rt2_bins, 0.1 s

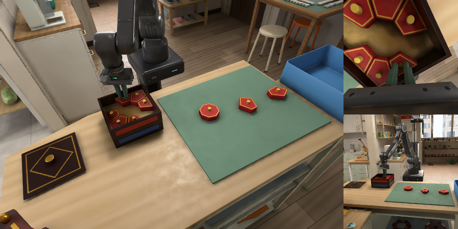R 380 -283 94, 0 0 -100, -51 -86 0, 12. Base. Camera 1037 -361 616, -64 28 -72, 45 89 -6

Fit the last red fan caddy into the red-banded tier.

0 128 128 128 128 128 128 194 128 128 128
